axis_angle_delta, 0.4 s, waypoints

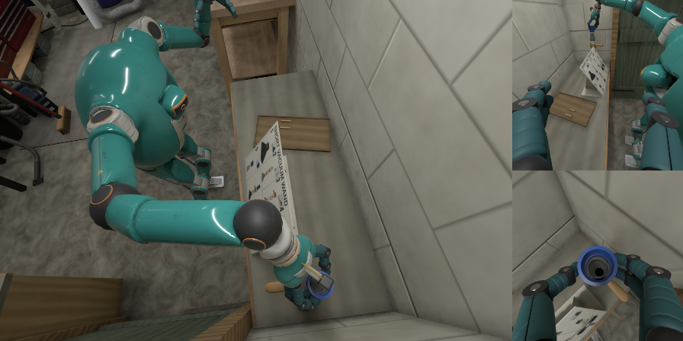R 585 -645 1166, 45 -35 -82, -61 -79 -1, 41, tips 0 -30 145, 12 29 147, -12 28 146. L 319 247 1196, 23 -92 -32, -97 -21 -11, 126, tips 0 75 145, 12 -74 147, -12 -74 147. Base. Camera 503 -644 1697, -7 44 -89, 100 -1 -8

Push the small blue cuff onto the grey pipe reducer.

right position: 0.4 0.2 -0.8; rotation: -0.20 0.98 0.03 0.2; gripper: 2.7; thumb: 0.0 3.3 -1.4; index: 0.0 -2.8 -1.0; middle: 0.0 -2.7 -0.9
left position: 0.0 0.0 0.0; rotation: -0.77 -0.08 -0.63 0.2
base: 0.0 -0.1 0.0
